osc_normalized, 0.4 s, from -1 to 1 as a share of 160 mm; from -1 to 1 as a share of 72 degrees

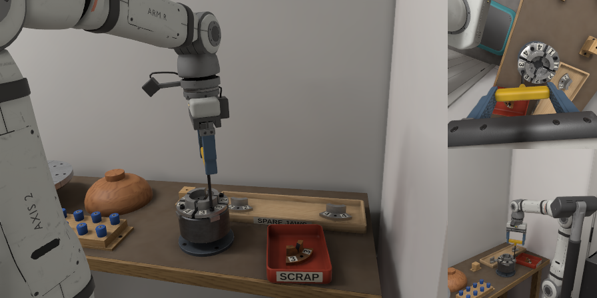R 394 -64 201, -1 0 -100, 89 47 -1, 81. Camera -198 -310 438, 89 32 -32, 31 -95 -8

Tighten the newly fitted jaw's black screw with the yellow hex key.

[0.000, -0.002, -0.031, 0.002, 0.000, 0.097, -0.30]
